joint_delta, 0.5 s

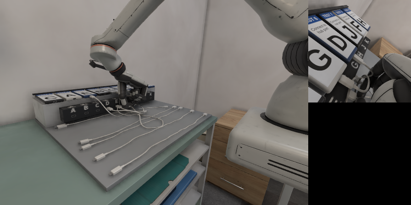R joints -22 41 91 -64 83 108, 633 77 36, -1 -6 -100, 2 -100 6, 0, tips 23 58 152, 26 77 157, 9 64 89, -14 59 80, -31 59 73. Torso joints 507. Base. Camera 122 526 254, 62 -74 -27, -76 -65 5

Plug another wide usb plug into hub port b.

R498501494500506496500t504516492i504482488m500500500r499502499l500500500
